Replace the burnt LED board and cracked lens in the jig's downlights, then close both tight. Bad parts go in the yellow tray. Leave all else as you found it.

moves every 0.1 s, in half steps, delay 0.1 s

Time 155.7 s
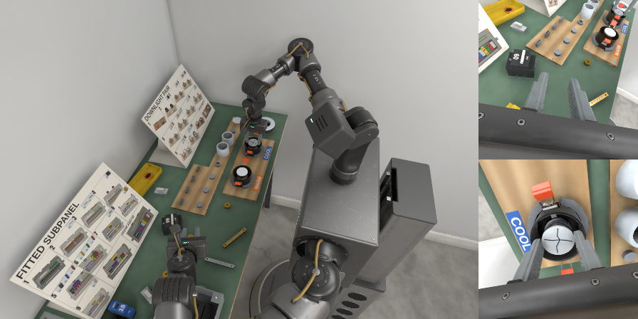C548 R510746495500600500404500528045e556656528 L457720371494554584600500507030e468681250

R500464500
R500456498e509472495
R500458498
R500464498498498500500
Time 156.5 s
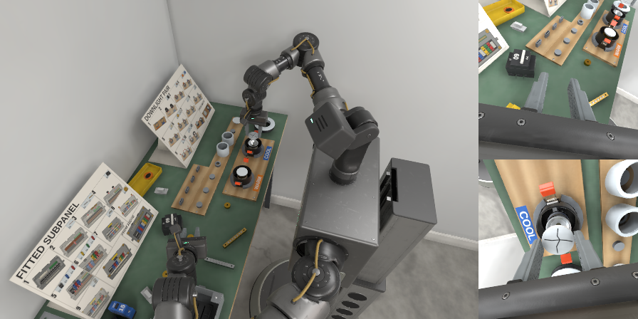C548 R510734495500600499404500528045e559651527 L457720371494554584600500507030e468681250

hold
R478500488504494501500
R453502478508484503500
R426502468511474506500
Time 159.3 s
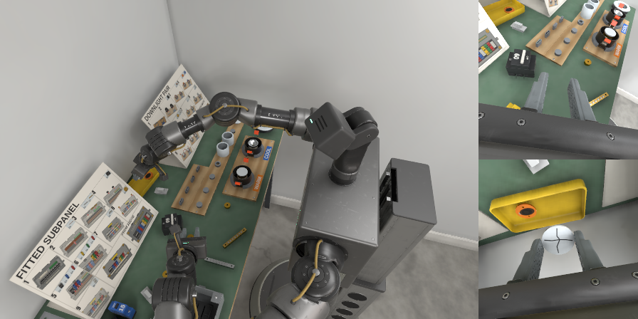C548 R393736443447582522462500408045e484661449 L457720371494554584600500507030e468681250

hold
hold
hold
R489520504
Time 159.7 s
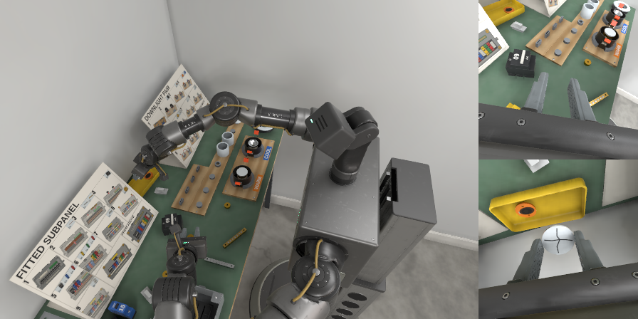C548 R393736443447582522461500408045e484661450 L457720371494554584600500507030e468681250

R478544509
R472566510e492572474
R474572508e492582472 Le502500500
R485566506
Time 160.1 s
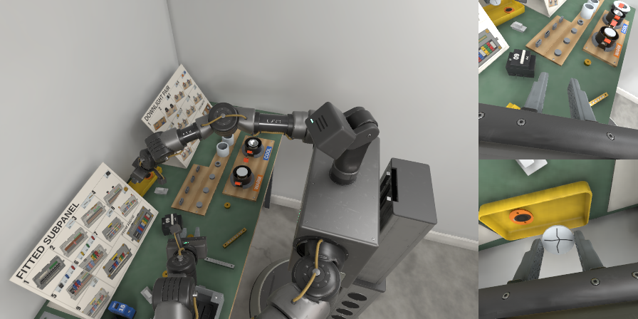C548 R389747445447582522462500408045e483674445 L457720371494554584600500507030e468681250

R495552503
R500536500500498502500
R500526500
R500514502
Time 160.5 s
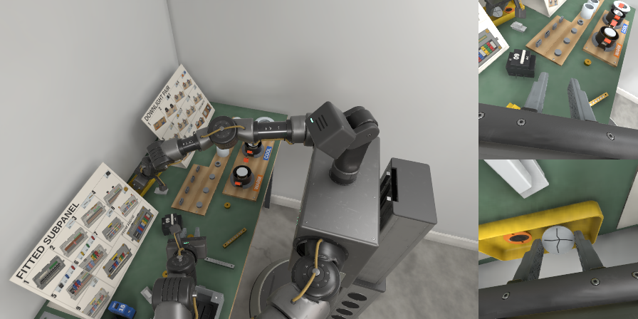C548 R388756445447582522462500407045e483681442 L457720371494554584600500507030e468681250

hold
hold
hold
R500500500500500500505
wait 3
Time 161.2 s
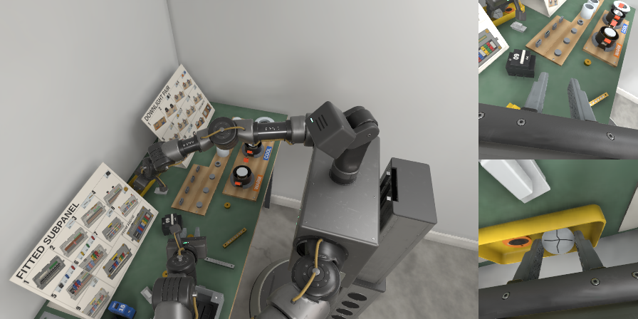C548 R388756445446582522462500407045e483682442 L457720371494554584600500507030e468681250

hold
hold
hold
hold
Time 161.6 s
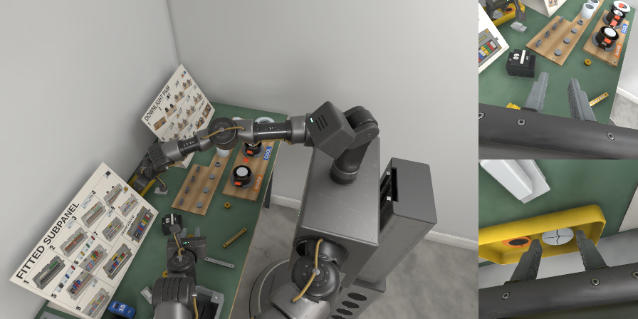C548 R388756445446582522462500407050e483682442 L457720371494554584600500507030e468681250

R500492500
R500480500
R500468500500502500500
R502460500498504498500
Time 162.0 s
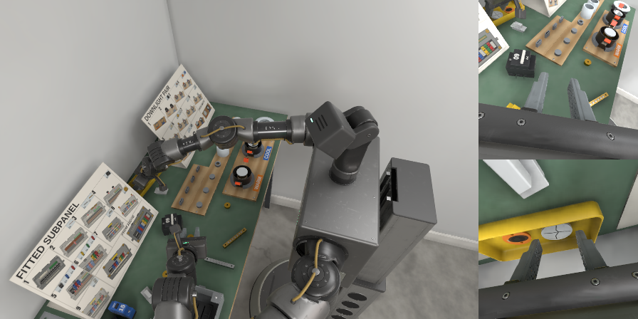C548 R388753445447582522462500408050e483679443 L457720371494554584600500507030e468681250

R504448503496510497500
R509430505492516497500
R524422518491524495500
R549428536487530494500
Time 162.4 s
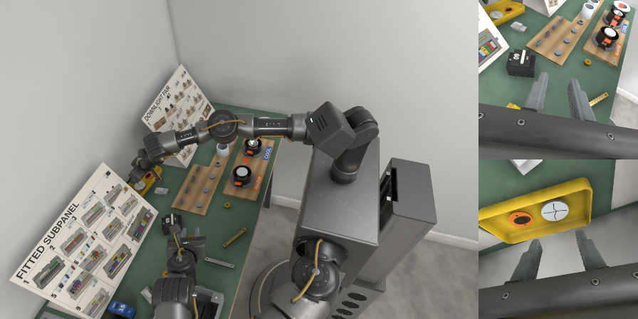C548 R390740446451584524452497412050e483671443 L457720371494554584600500507030e468681250

R573446552485532492500
R587462564485532494500
R595474567487532492506
R597476568487530492500e541460603
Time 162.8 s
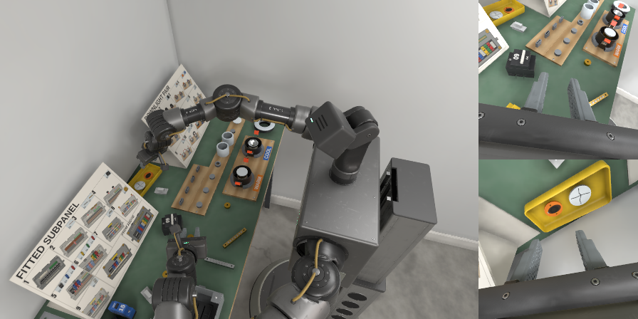C548 R406731458460588525434491426050e488660465 L457720371494554584600500507030e468681250

R595480567485532492500e545448588
R594486573485534492500e550446581
R593494579485534492500e553444573
R592502585485532492500e555456573
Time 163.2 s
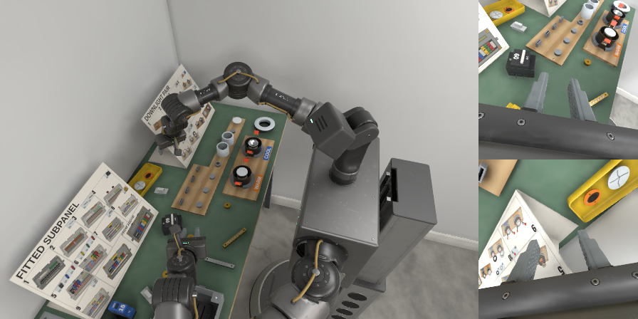C548 R424728472469592524418488443056e498649482 L457720370494554584600500507030e468681250

R588506586487530492500e557478576
R583510590487528492500e558498580
R580512587489526492500e559506576
R579512589489526492500e562508572
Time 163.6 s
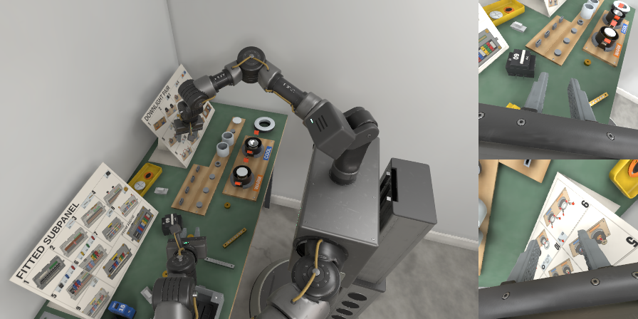C548 R441730490478595521408488462056e510647498 L457720371494554584600500507030e468681250

R578512587487528494500e563510566
R578514587487530494500
R578514587487530494500
R578512587487530492500e563506548
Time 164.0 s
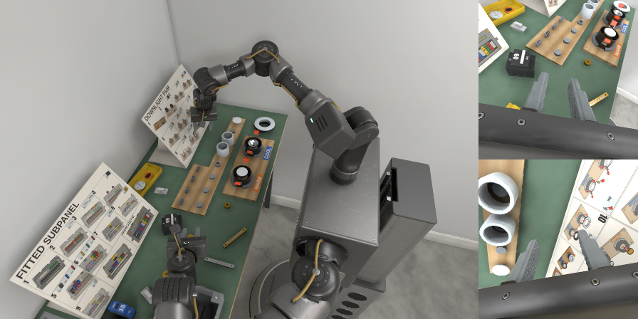C548 R457732507486598516402489482056e523650511 L457720371494554584600500507030e468681250

R578512587487530492500e563496540
R576512587489528494500e561498536
R576512585489528494500e559510536
R576510585487530494500
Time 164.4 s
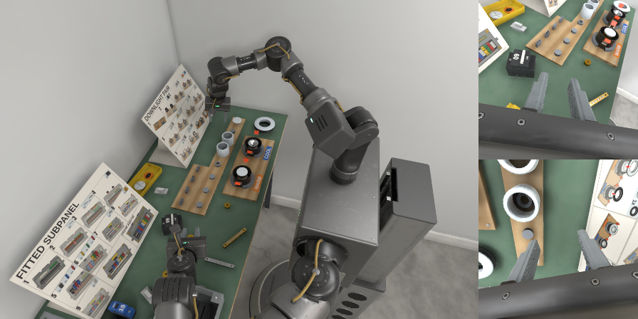C548 R473735525493599510400493503056e536650519 L457720371494554584600500507030e468681250

R576512585487530492500
R574512584489528492500
R562514570491524495500
R545518551492518497500
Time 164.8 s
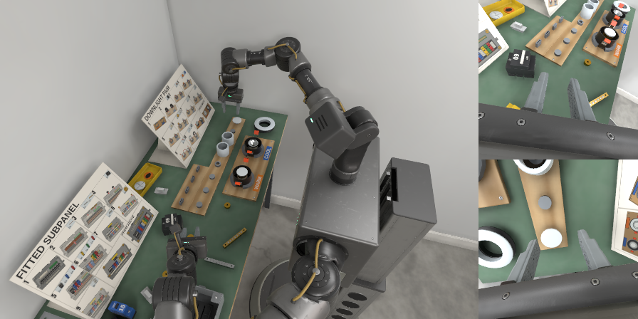C548 R487737542499600502403498523056e545654524 L457720371494554584600500507030e468681250

R528518531496510497500
hold
hold
hold
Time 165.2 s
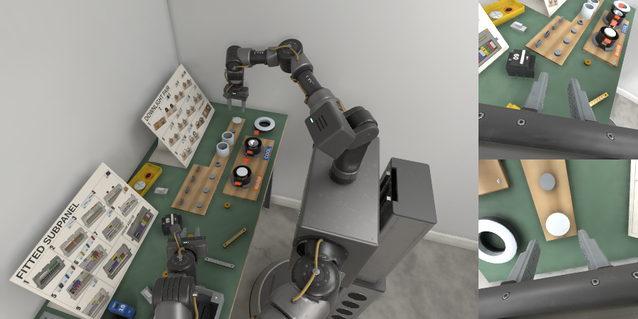C548 R491740546500600500404500528056e546656525 L457720371494554584600500507030e468681250

hold
hold
hold
R500526500
R502550500
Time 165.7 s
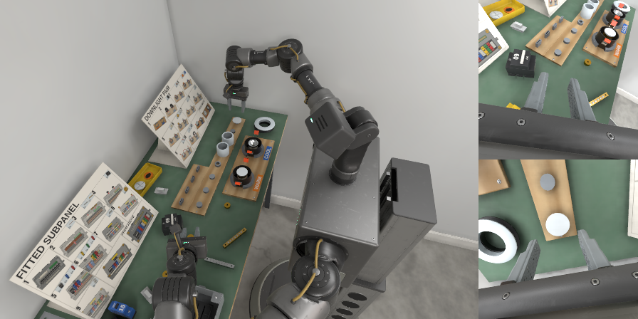C548 R491740546500600500404500528056e546657525 L457720371494554584600500507030e468681250

R502564500
R500562500
R500552500
R500536500
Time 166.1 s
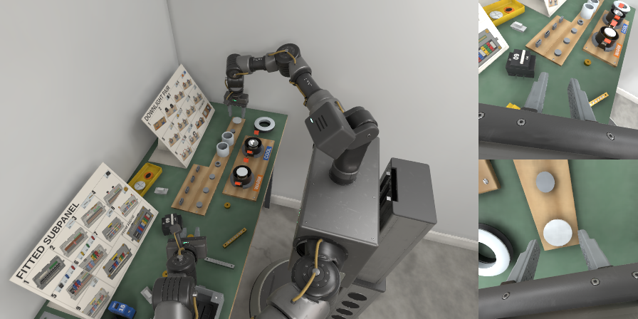C548 R491752546500600500404500528056e545663526 L457720371494554584600500507030e468681250

R500518500
hold
R500500500
R500500500500500500497
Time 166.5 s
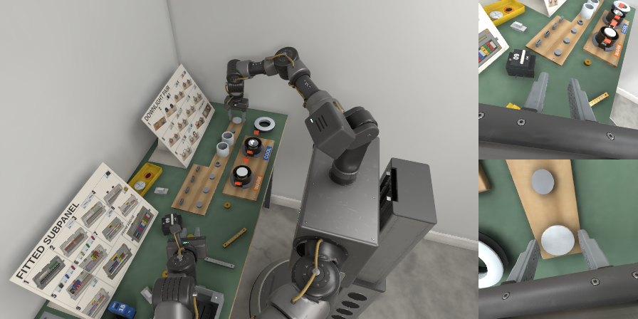C548 R491756546500600500404500528056e545665526 L457720371494554584600500507030e468681250

hold
hold
R502500500500500500497
hold
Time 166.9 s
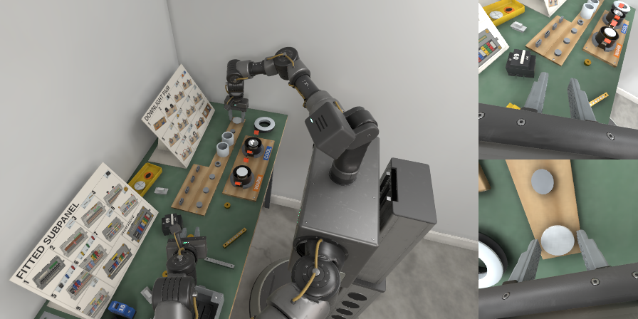C548 R491756546500600500404500528050e545665526 L457720371494554584600500507030e468681250

R500498500500500500497
hold
R500500498500500500497
hold
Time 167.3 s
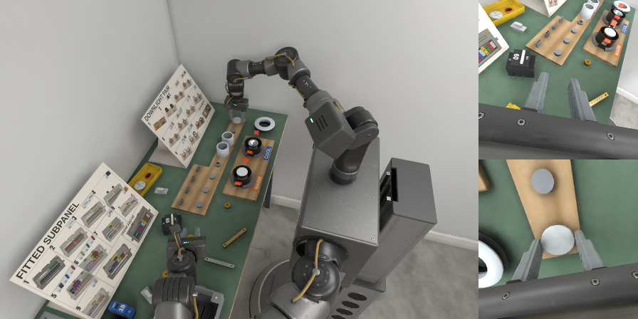C548 R491756546500600500404500528045e545665526 L457720371494554584600500507030e468681250

R500500500500500500497
hold
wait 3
R500486500e502484498
R500468500
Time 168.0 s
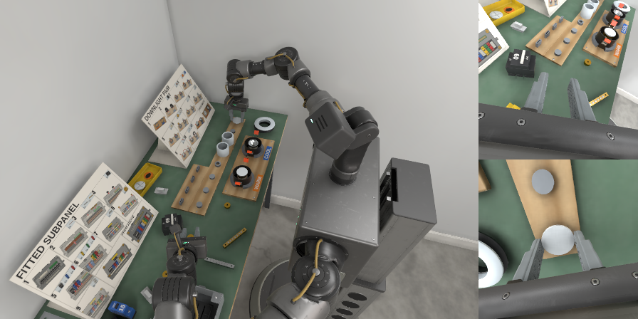C548 R491755546500600500404500528045e545664526 L457720371494554584600500507030e468681250

R500442498
R503428492
R510424475
R519430454
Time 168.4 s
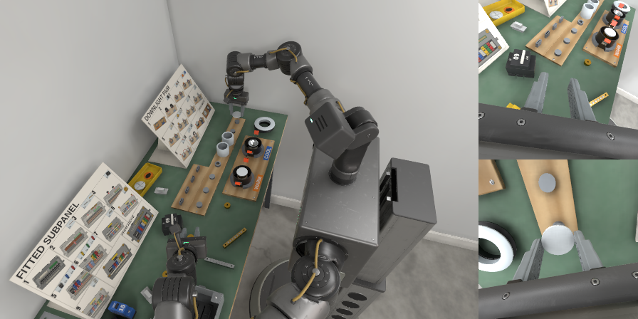C548 R491742544500600500404500528045e548657526 L457720371494554584600500507030e468681250

R529456430
R534484410
R538500401
R538502399e532490505
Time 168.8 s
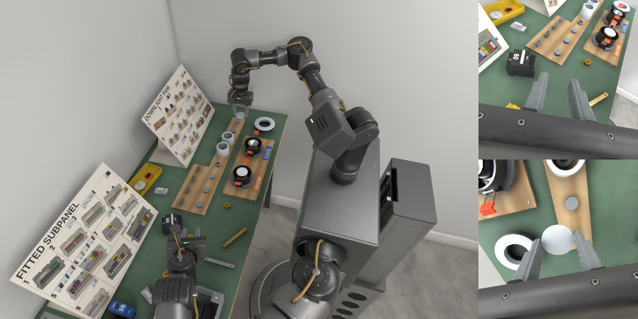C548 R498736527499600501404499528045e557655528 L457720371494554584600500507030e468681250

R540502397498502500500e522480499
R540500397e512484498
R538500399e504492499
R535502406
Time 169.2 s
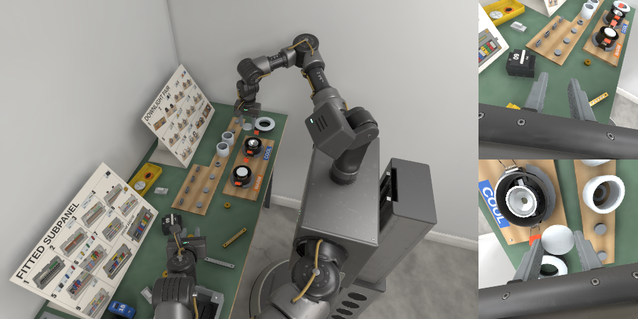C548 R505736507499600501404499528045e560652528 L457720371494554584600500507030e468681250

R527506427
R520508447
R511508469
hold
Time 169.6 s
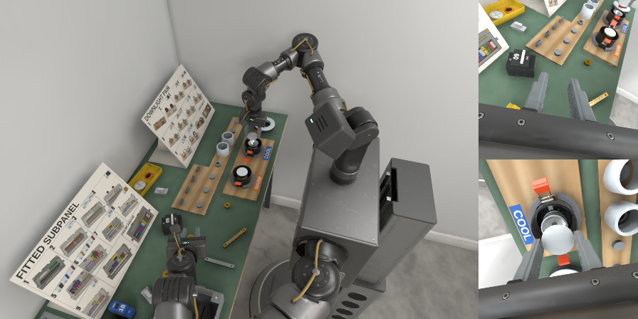C548 R510737496499600501404499528045e558652527 L457720371494554584600500507030e468681250

hold
hold
hold
R502518500
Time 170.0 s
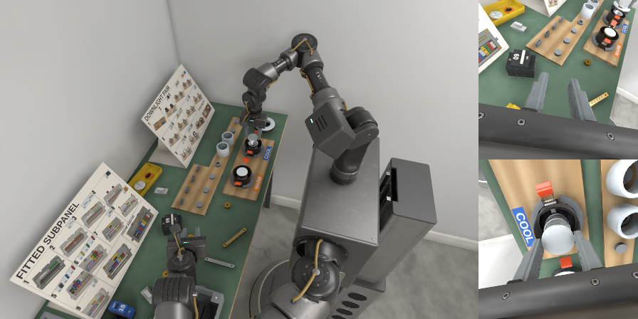C548 R510738495499600500404499528045e558652527 L457720371494554584600500507030e468681250

R504534501500500498500
R504538501
R500528500
R500520500
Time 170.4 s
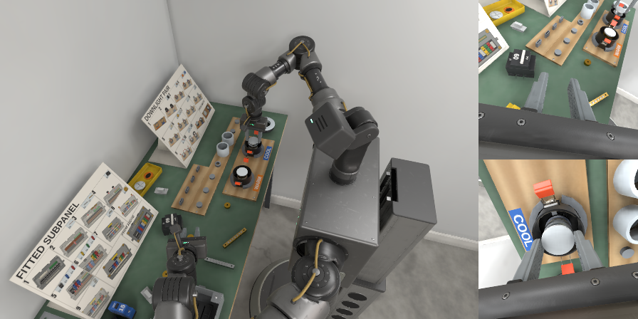C548 R510744496500600500404500528045e557655528 L457720371494554584600500507030e468681250

R500516500
hold
hold
hold
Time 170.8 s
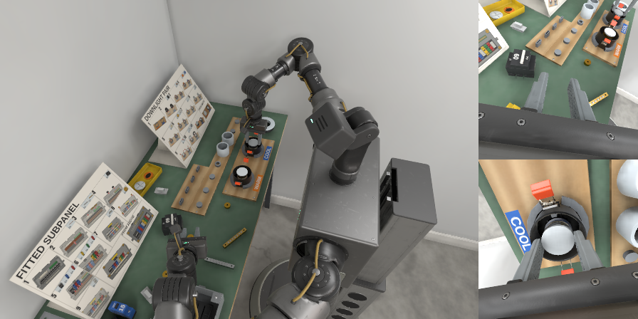C548 R510746496500600500404500528045e556656528 L457720371494554584600500507030e468681250

R500502500500500500508
hold
hold
hold
hold
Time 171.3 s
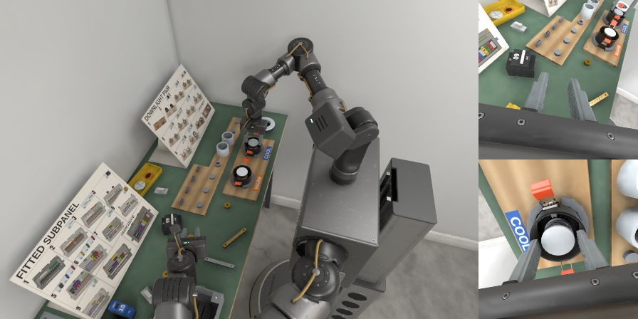C548 R510746496500600500404500528053e556656528 L457720371494554584600500507030e468681250

R500490500
R498476500
R485460508
R467452517e491468491
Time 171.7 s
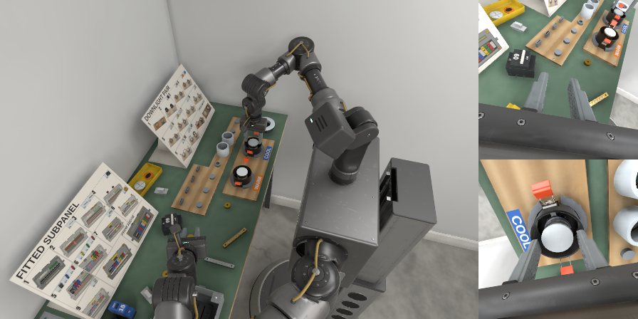C548 R509742496500600500404500528053e557654528 L457720371494554584600500507030e468681250

R439460529e472468486
R413480539500500500519e447478480
R400496545e433488475
R400500545
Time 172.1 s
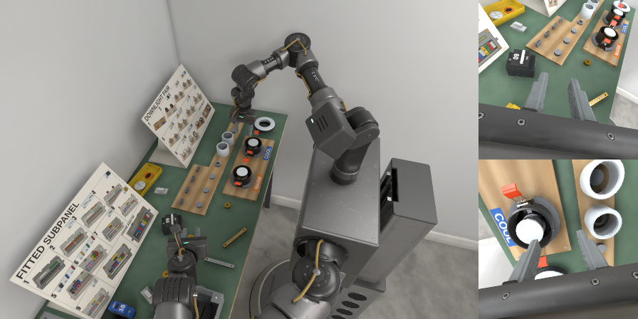C548 R494737503500600500404501528064e548649524 L457720371494554584600500507030e468681250

R419500538
R439498529
R465500519
R485500508
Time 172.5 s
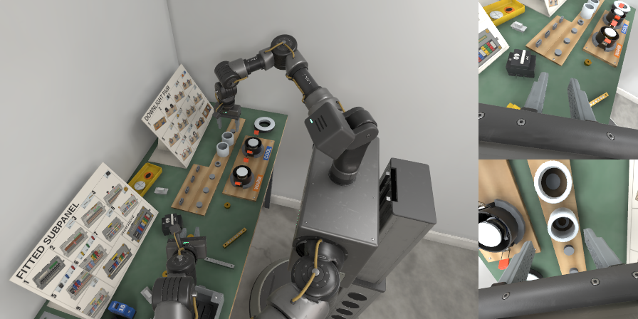C548 R481737509501600500404501528072e538649520 L457720371494554584600500507030e468681250

hold
hold
hold
R502522500
R502544500
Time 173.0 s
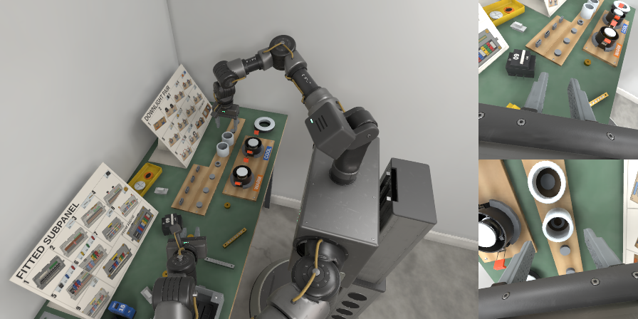C548 R480737510500600500404500528072e537650520 L457720371494554584600500507030e468681250

R502554500
R500546502
R502538500
R500530500
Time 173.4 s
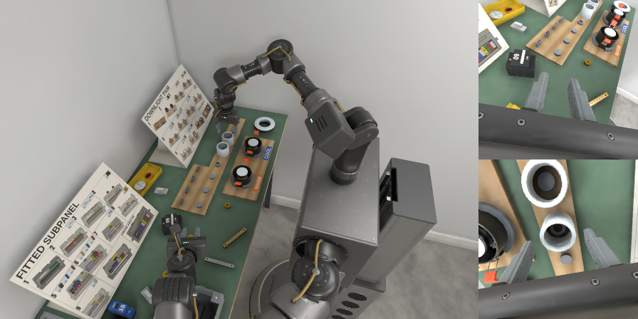C548 R480747510500600500404500528072e536656520 L457720371494554584600500507030e468681250

R500518498
R500506500
hold
R500500500500498500460
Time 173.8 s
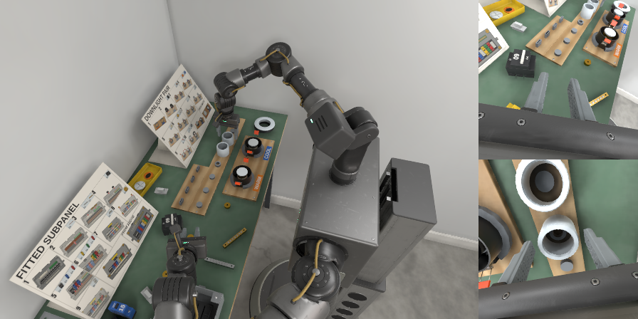C548 R480750510500600500404500528072e535657521 L457720371494554584600500507030e468681250

R500500500500498500460
R500500500500500500460
R500500500500502500460
R500500500500500500460
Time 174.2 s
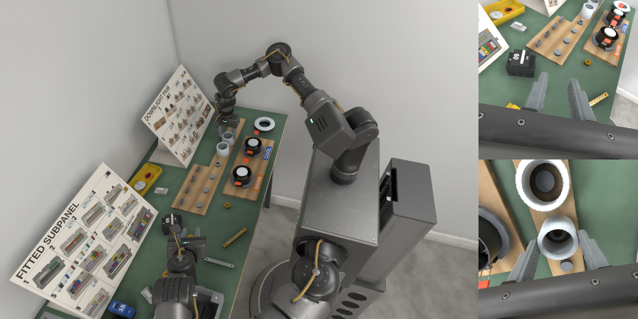C548 R480750510500600500404500528055e535657521 L457720371494554584600500507030e468681250

R502500500500500500490
R500500500500500500490e498492498
R500500500500500500490
hold
hold
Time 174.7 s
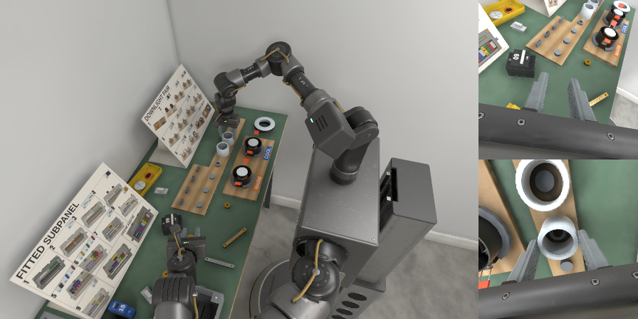C548 R480750510500600500404500528055e535656520 L457720371494554584600500507030e468681250

hold
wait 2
R500484500500494500500
R500466500500488500500
R502440498500476500500
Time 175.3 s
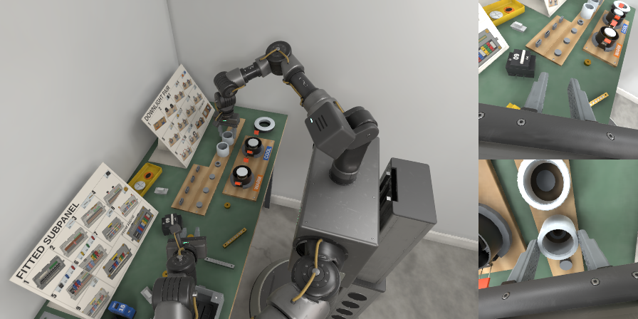C548 R480747510500600500403500524055e536654520 L457720371494554584600500507030e468681250

R505424497500464500500
R511418494500456500500
R522426489500452500500
R541448482500448500500
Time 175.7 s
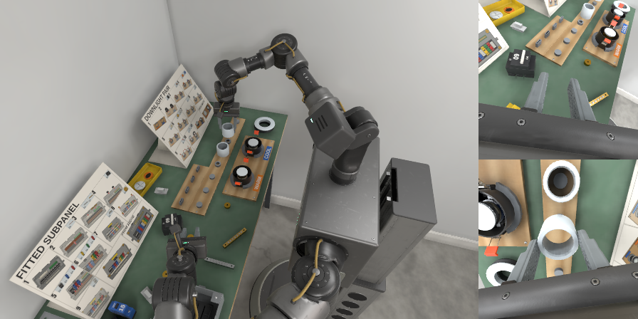C548 R482732509500600500400500496055e540646520 L457720371494554584600500507030e468681250

R559472473500446500500e549478512
R576490465500448500500e556486515
R585498459500448500500e562498520
R590504457500448500500e561510522
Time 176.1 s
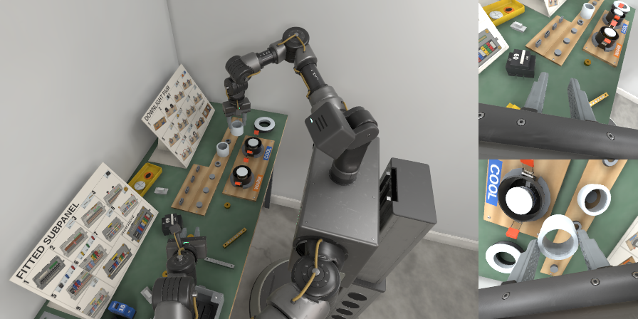C548 R496728502499600501409499459055e552643523 L457720371494554584600500507030e468681250

R583512458500450498500e553514520
R563522469498464498500e534516513
R539530482498478498500
R515522492500490500500
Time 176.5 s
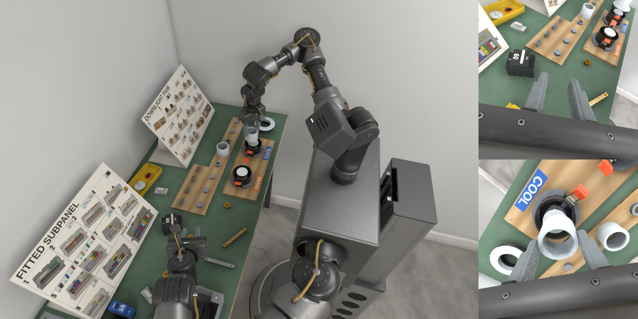C548 R510732496499600500423500437055e560646526 L457719371494554584600500507030e468681250

R505512497500496500500
hold
hold
hold
R501508496
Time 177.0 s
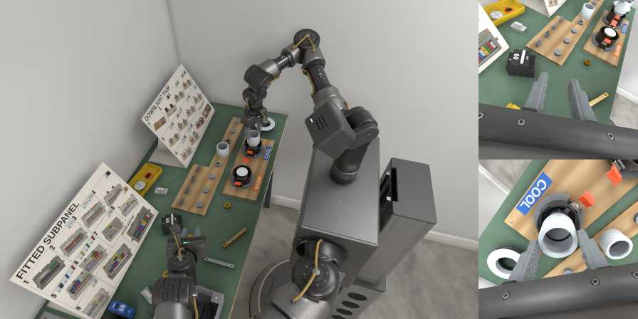C548 R510733495499600500424500435054e560647526 L457720371494554584600500507030e468681250

R503516494
R503520496
R500518498
R500524498
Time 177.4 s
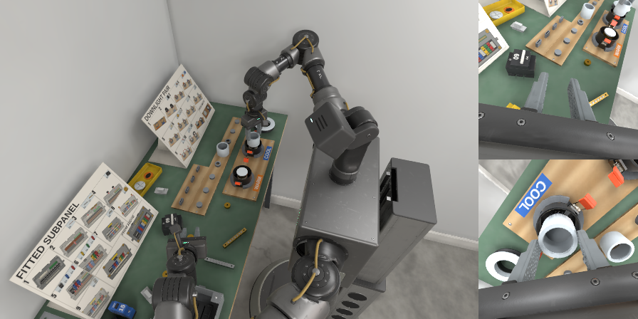C548 R510736495499600501424500435054e558648526 L457719371494554584600500507030e468681250

R500530498
R500528502
R500524500
R502520500
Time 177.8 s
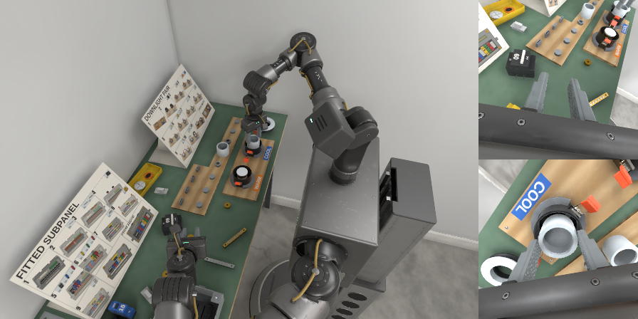C548 R510741495500600500424500435054e557652527 L457720371494554584600500507030e468681250

R500516500
R500514500
R500512500
hold
